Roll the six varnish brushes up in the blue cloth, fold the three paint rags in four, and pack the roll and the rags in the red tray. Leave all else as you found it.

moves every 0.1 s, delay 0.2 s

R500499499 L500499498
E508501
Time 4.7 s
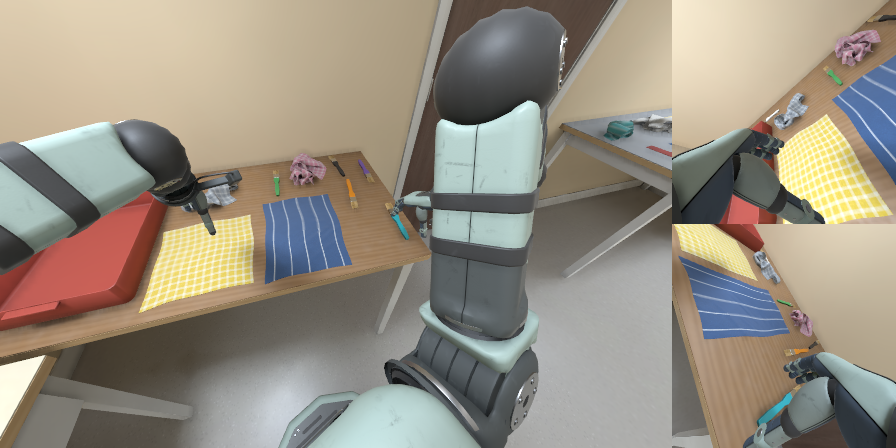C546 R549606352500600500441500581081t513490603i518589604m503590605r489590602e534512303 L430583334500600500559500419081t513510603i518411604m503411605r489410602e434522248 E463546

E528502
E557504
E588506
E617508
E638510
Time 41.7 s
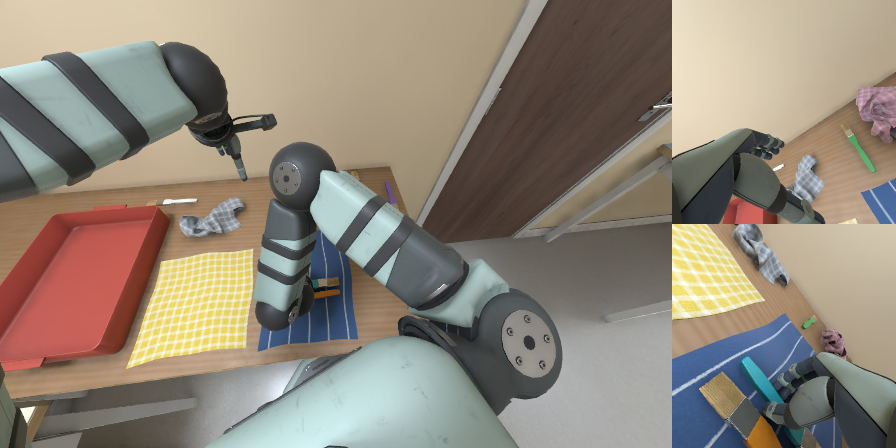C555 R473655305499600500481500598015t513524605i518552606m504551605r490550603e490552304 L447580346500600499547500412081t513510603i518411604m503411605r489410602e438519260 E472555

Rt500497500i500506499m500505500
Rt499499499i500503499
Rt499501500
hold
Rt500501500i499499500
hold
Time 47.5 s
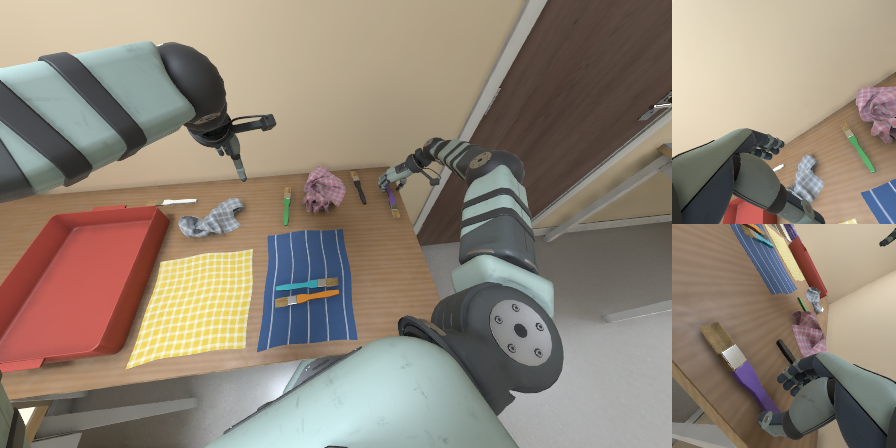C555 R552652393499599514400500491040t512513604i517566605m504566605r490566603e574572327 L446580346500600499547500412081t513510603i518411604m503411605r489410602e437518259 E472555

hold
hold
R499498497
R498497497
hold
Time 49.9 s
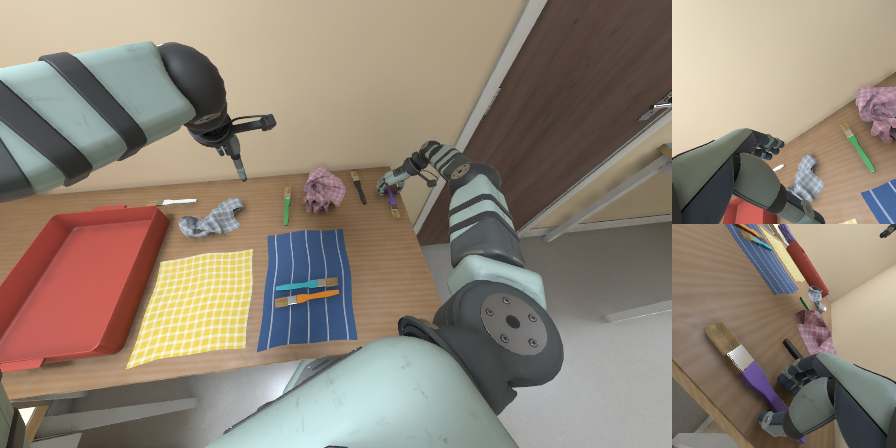C555 R551656393499600506400500491040t512513604i517566605m504566605r490566603e569580328 L447580346500600499547500412081t513510603i518411604m503411605r489410602e437518259 E472555

Rt500505500i500497500m500497500r500496500
Rt500506500i500495500m500495500r500494500
Rt500506500m500495500
Rt500504500i500495500m500495500r500494499
Rt500504500i500496500m500495500r500494500
Rt500504500i500496500m500495500r500494500
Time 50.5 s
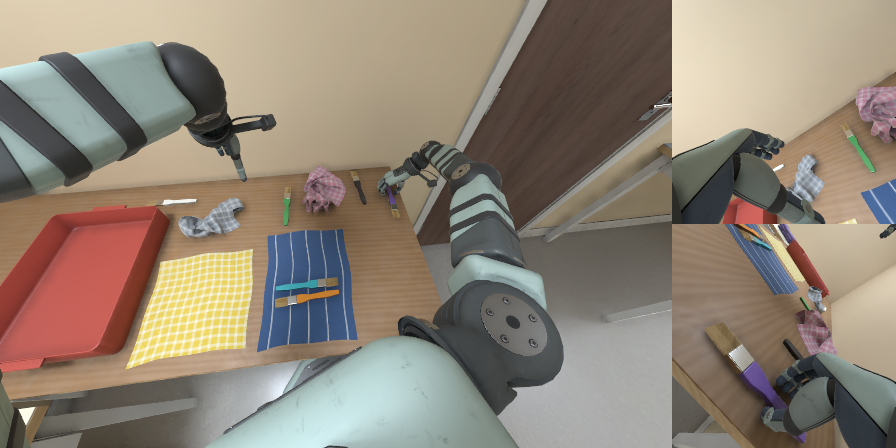C555 R551656392499600506400500491030t513519604i517561605m504561605r490561603e570579328 L447580346500600499547500412081t513510603i518411604m503411605r489410602e437518259 E472555

Rt500504500i500496500m500495500r500495500
Rt500504500i500496500m500495500r500494500
Rt500504500i500496500m500495500r500495500
Rt500504500i500496500m500495500r500495500
Rt500499500i500496500m500495500r500499500
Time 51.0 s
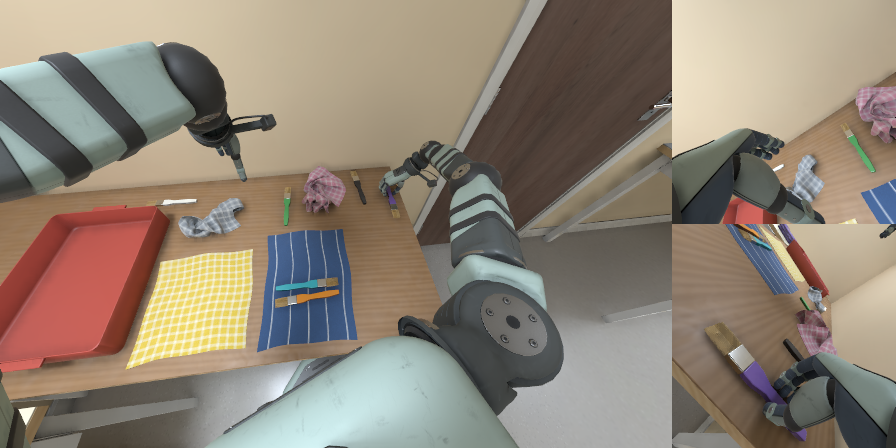C555 R551656392499600506400500491017t513524605i517555605m504553605r490552602e570579328 L447580346500600499547500412081t513510603i518411604m503411605r489410602e437518259 E472555

Rt500499500i500496500m500499500
R499499497i500495500
Ri500495500
Rt500505499i500499500m500498500r500499499
Rt501513497i500496498m500496499r500498499
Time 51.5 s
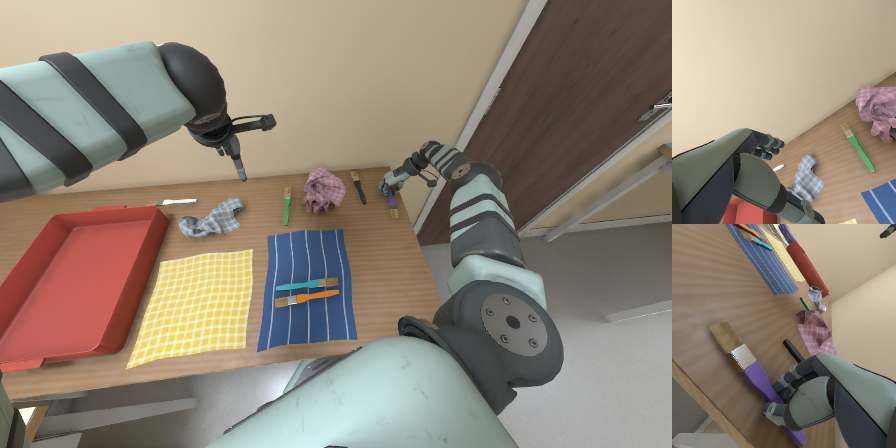C555 R551656392499600506400500491014t513523605i517549606m504550605r490550603e570579328 L447580346500600499547500412081t513510603i518411604m503411605r489410602e437518259 E472555

Rt502519494i500493496m500495498r500498499
Rt502519494i500491496m500495497
Ri499490496m500494497
Rt501517494i499489496
hold
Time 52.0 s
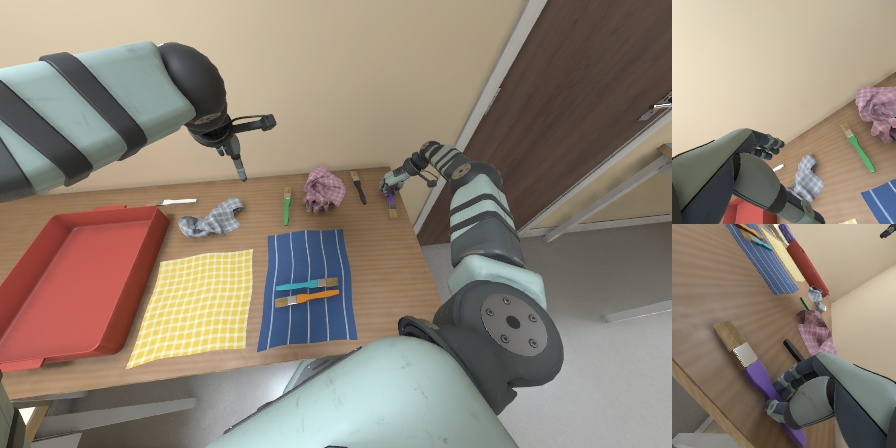C555 R551656392499600506400500491011t513526604i518550605m503549605r490549602e570579328 L447580346500600499547500412081t513510603i518411604m503411605r489410602e437518259 E472555

hold
hold
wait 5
R500484495
R500472492t500516494
R500474489500502500500
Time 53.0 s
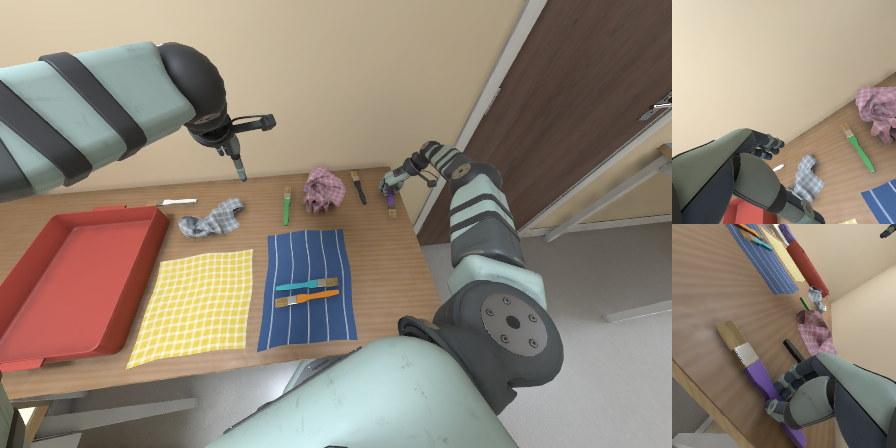C555 R551655392499600505400500491011t513527604i517550605m503549605r490549602e570579328 L447580346500600499547500412081t513510603i518411604m503411605r489410602e437518259 E472555

R499483487499504500500
R496489486499507500500
R492493484499510500500
R487493481500511500500e518483488
R483493478500511500500
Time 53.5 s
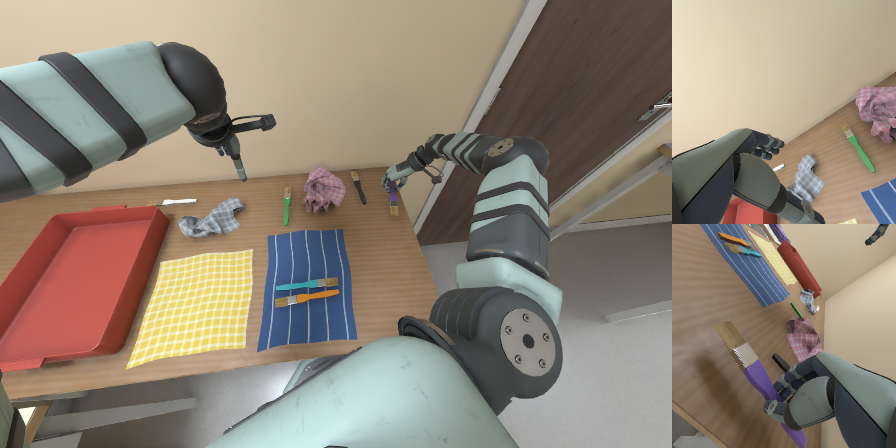C555 R550645387499600505400500499011t513526604i517550605m503549605r490549602e577563325 L446580346500600499547500412081t513510603i518411604m503411605r489410602e437518259 E472555

R477493476499511500500
R473494474499511500500
R469495472499512500500
R465495470499512500500
R463495467499512501500
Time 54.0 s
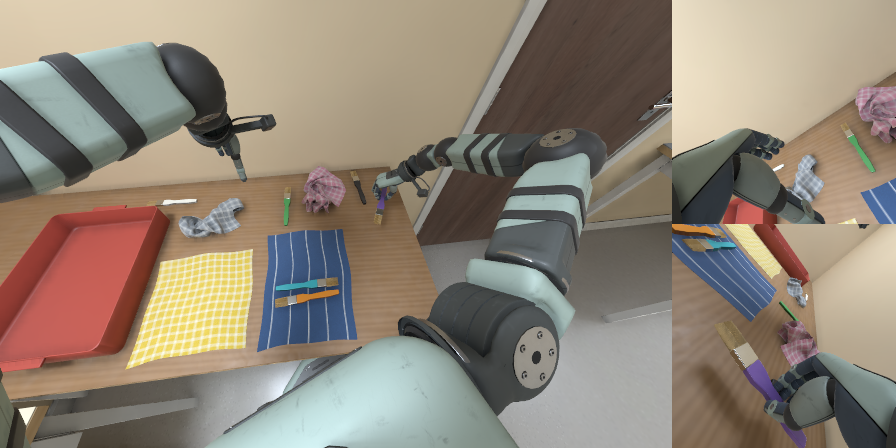C555 R539643375501600504402500521011t513526604i517550605m503549605r490549602e587555317 L446580346500600499547500412081t513510603i518411604m503411605r489410602e437519259 E472555

R461496466499513501500e501500499
R460497465499513500500t499516495e496499503
R460497464499513500500
R461498464499513501500
R462498464499513501500
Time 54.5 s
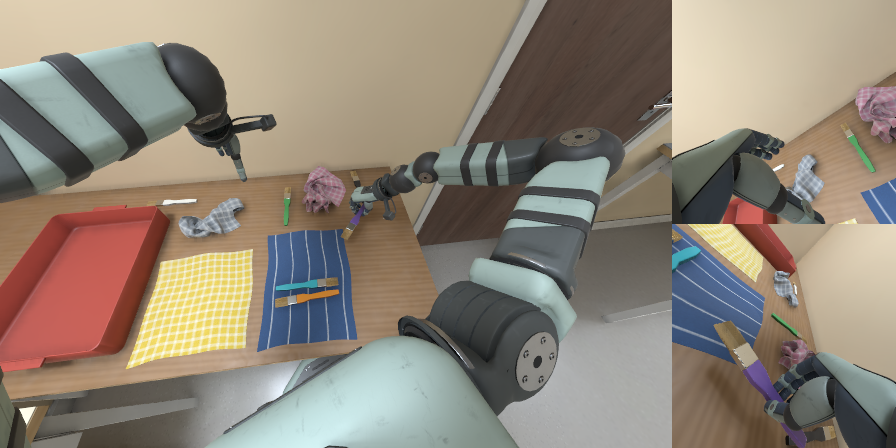C555 R518641357501600502410500544011t513526604i517549605m503549605r490549602e590553315 L446580346500600499547500412081t513510603i518411604m503411605r489410602e437519260 E472555

R467498464499513500500
R471499464499513500500
R476499465499514500500
R481500466500514500500
R484500465500514500500
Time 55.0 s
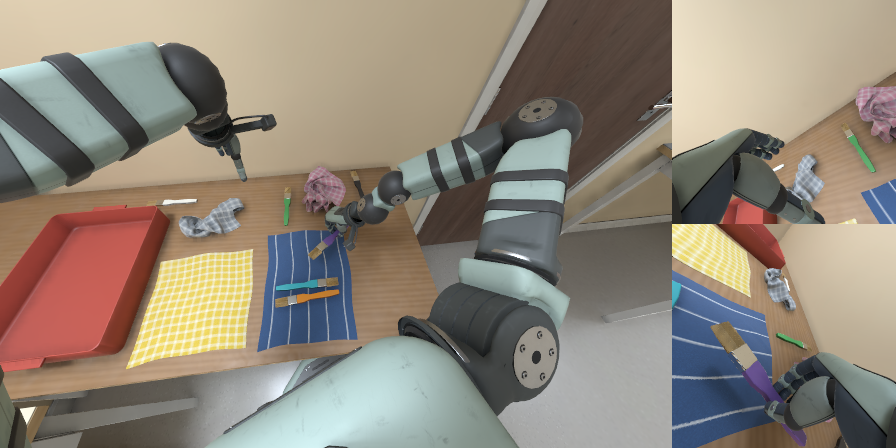C555 R500641338501600500424501565011t512526604i517549605m503549605r490549602e574547322 L447580346500600499547500412081t513510603i518411604m503411605r489410602e437519260 E472555

R486501464500514499500
R488501464500513499500
R489502464500512499500
R491503466500512499500e411497469
R492504470501511498500e435518481
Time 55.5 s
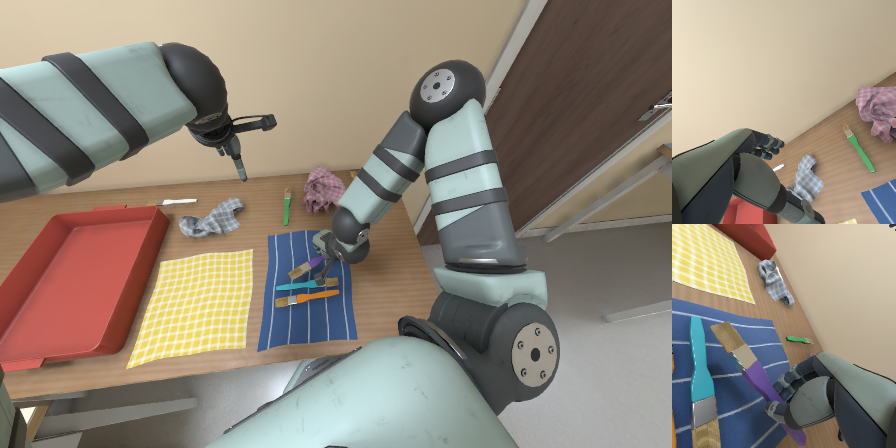C555 R492641319502600500442501581011t512526604i517549605m503549605r490549602e537536324 L447580346500600499547500412081t513510603i518411604m503411605r489410602e438519260 E472555

R492504474501511499500t501517495r500498499e461539499
R494503476501511500500e466536495
R496503476501511500500e459515475
R496504476501512499500e460501465
R496505481501512499500e470497467
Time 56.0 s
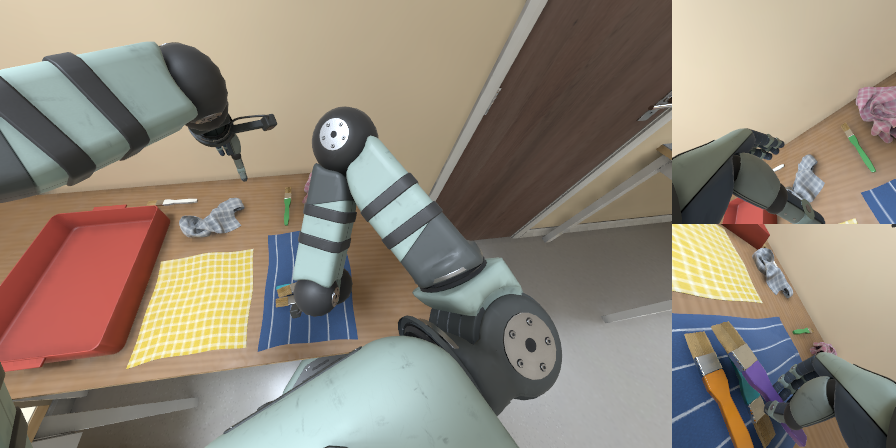C555 R488643304504600501459501591011t512526605i517549605m503549605r490548601e504546315 L447580346500600499547500412081t513510603i518411604m503411605r489410602e438519259 E472555

R498509488501511499500e479501474
R500515495501507499500e486512489
R501516500500504500500e494518501
R501509500e499513504
R501502499500500500500
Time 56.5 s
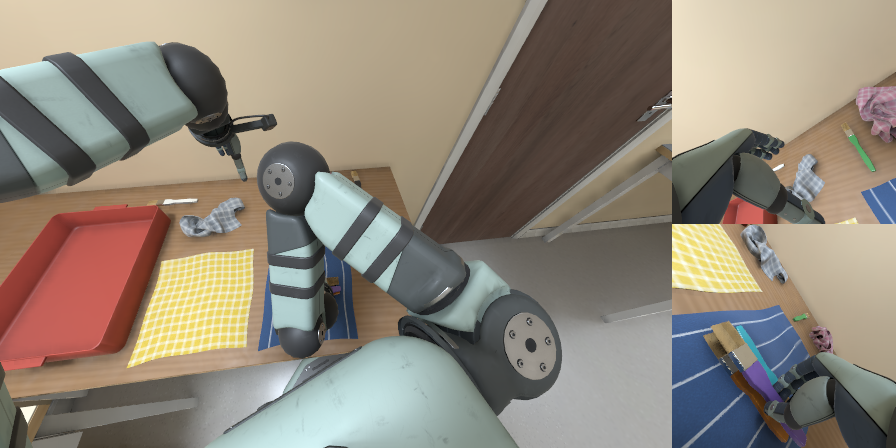C555 R486649298506600502476500597011t512526605i517549605m503549605r490548601e488549300 L447580346500600500547500412081t513510603i518411604m503411605r489410602e438519260 E472555

Rt501518494r500499500
hold
hold
hold
R501500501
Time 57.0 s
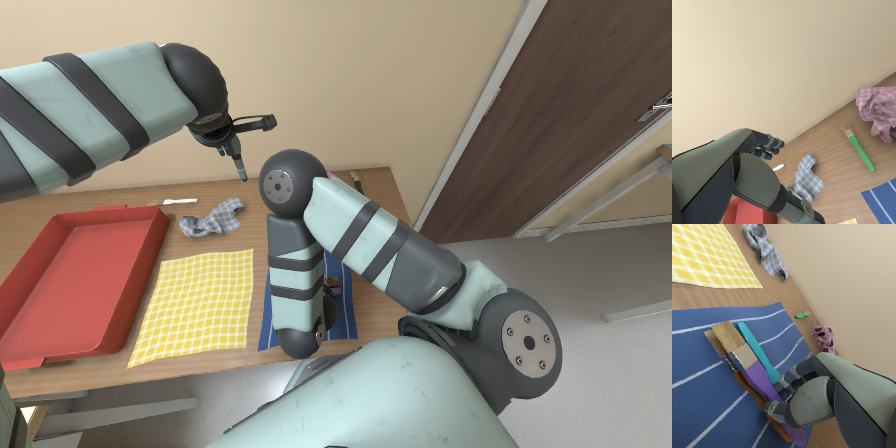C555 R486650298506600501476500597011t512526605i517549605m503549605r490548601e487552301 L447580346500600500547500412081t513510603i518411604m503411605r489410602e438519260 E472555

R501501502
hold
hold
hold
R501500498
R501501498e498499496
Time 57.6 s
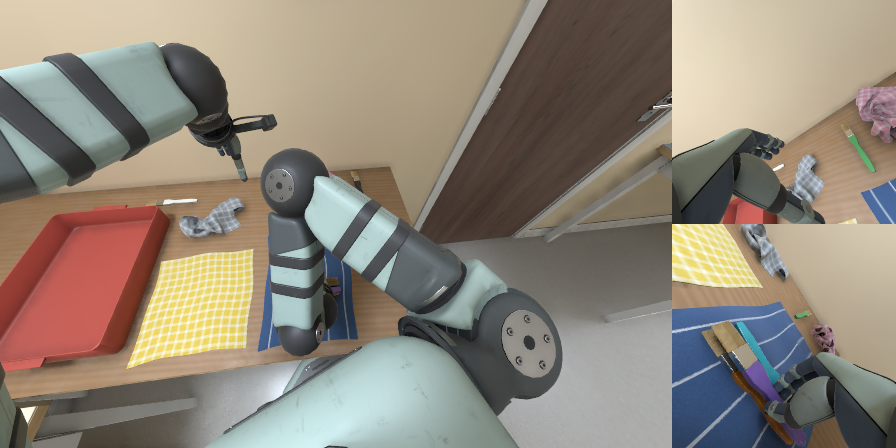C555 R487651298506600501476500597011t512526605i517549605m503549605r490548602e487552301 L447580346500600499547500412081t513510603i518411604m503411605r489410602e438519260 E472555

R501502499
R500502500
R500502499e502507504
R501502499
R501502499
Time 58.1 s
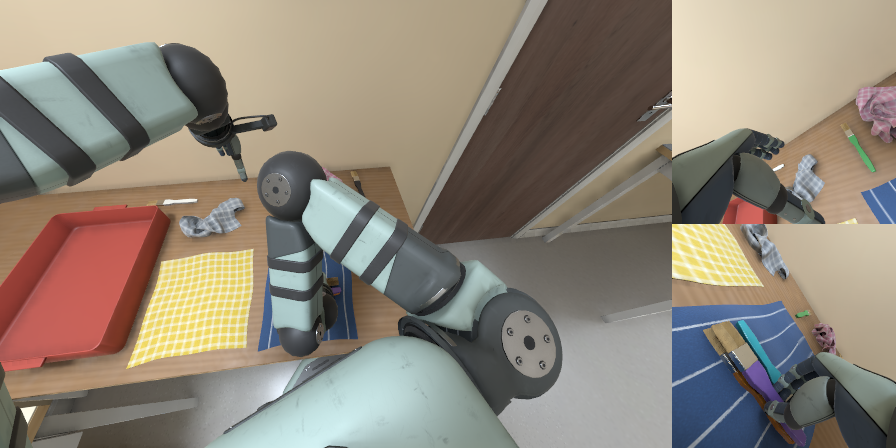C555 R487652298506600501476500597011t512526605i517549605m503549605r490548602e487552300 L447580346500600499547500412081t513510603i518411604m503411605r489410602e438519260 E472555

R501502499501501501500
R500502498
R500501498500500500500
R501499499
hold
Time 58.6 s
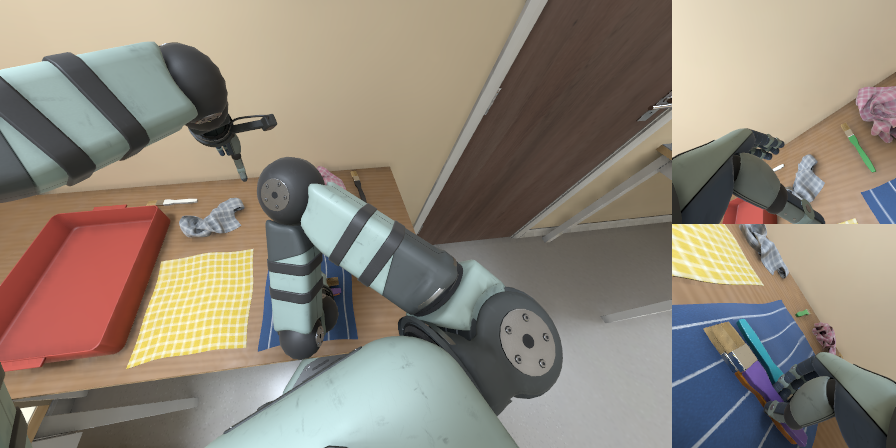C555 R487653298505600502477499597011t512526605i517549605m503549605r490548602e486554300 L447580346500600499547500412081t513510603i518411604m503411605r489410602e438519260 E472555

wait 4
Rt501512497i500493498m501496499r500499500
R500500499t500503500i500498500m500499500r500499500
Rt500499500i500501500m500501500r500501500
hold
Rt500500499i500501499m500501499r500502500
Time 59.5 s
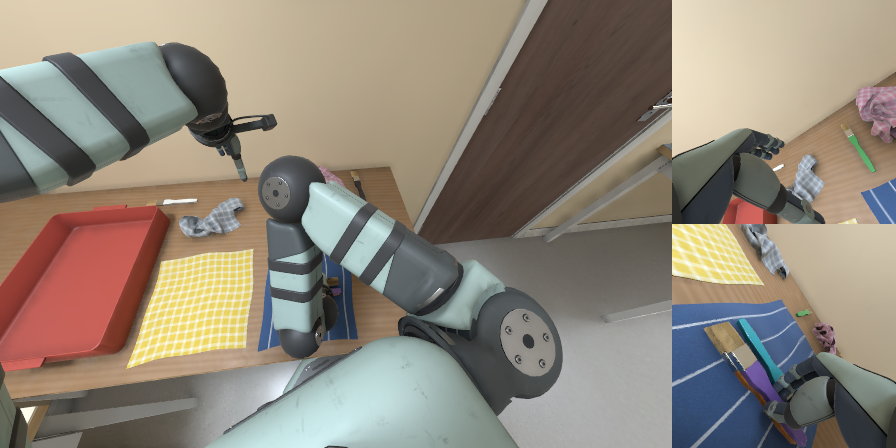C555 R487653298506600502477500597014t512524605i517550605m503550606r490549602e486554301 L447580346500600499547500412081t513510603i518411604m503411605r489410602e438519260 E472555

Rt500499500i500501500m500501500r500502500
Rt500497500i500504500m500504500r500504500
Rt500496500i500505500m500506500r500506500
Rt500498500
Rr500504500
Rt501501499
hold
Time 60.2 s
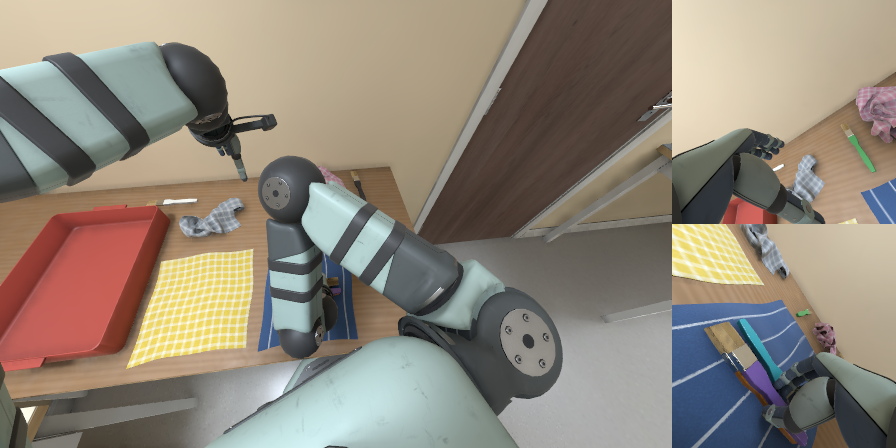C555 R487653298506600502477500597023t512521605i517555605m503556605r489555602e486554301 L447580346500600499547500412081t513510603i518411604m503411605r489410602e438519260 E472555

Rt500501500
hold
R501498499
R501494499
R501489499
R501488499e504486499
R500488499e504485497
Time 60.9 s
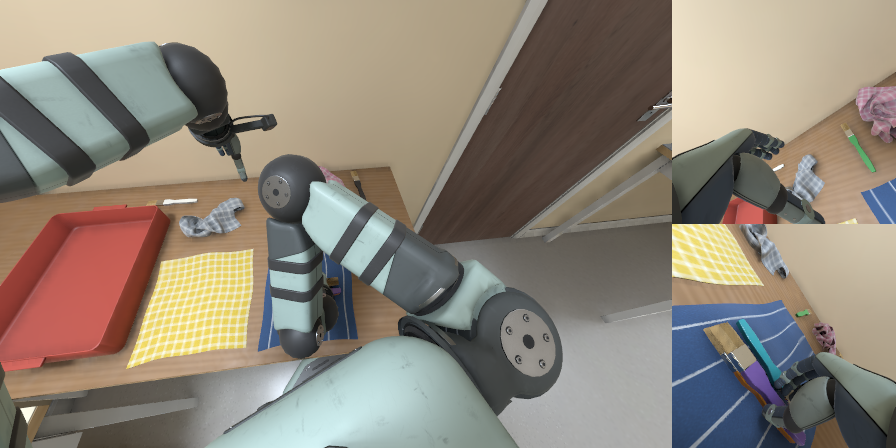C555 R487652298506600502477500597022t512522605i517556605m503557605r489557602e487553301 L447580346500600499547500412081t513510603i518411604m503411605r489410602e438519260 E472555

R500488499
R501490499
R501494499
hold
hold
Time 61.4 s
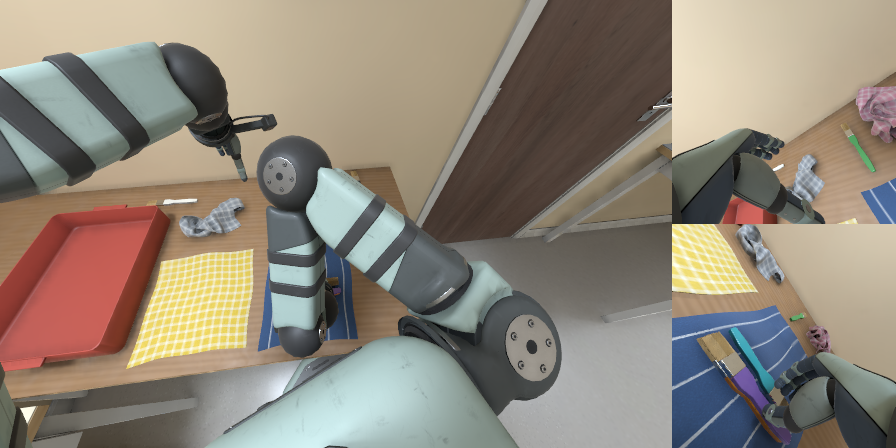C555 R487646298506600502477500597022t512522605i517556605m503557605r489557602e488546300 L447580346500600499547500412081t513510603i518411604m503411605r489410602e438519260 E472555

R501498509500495500500t500499500i500501500e508492505
R501495519500491500500t500496500i500505500m500504500r500504500e518484511
R502493524500489500500t500492500i500508500m500507500r500508500
R503493525500488500500t500492500i500508500m500508500r500508500
R504493527500487500500
